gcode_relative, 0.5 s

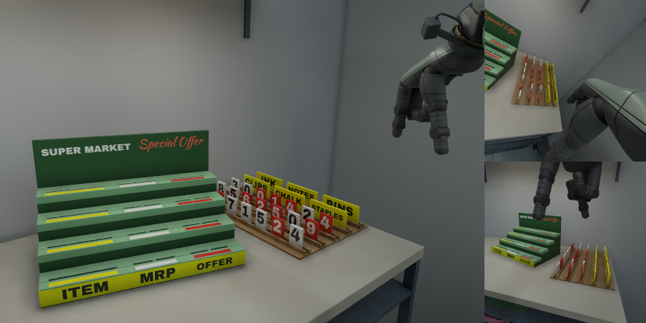R 586 -29 282, 0 0 -100, 100 0 0, 81, tips 20 -13 147, 20 121 150, 8 53 89, -13 49 80. Base. Camera -37 380 416, 95 -15 -27, -15 -99 3

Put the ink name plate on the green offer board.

G91 G1 X0.0 Y0.0 Z0.0 A0.0 B0.0 C0.0 S80.9
M100 (base) 73.6 0.2 0.1
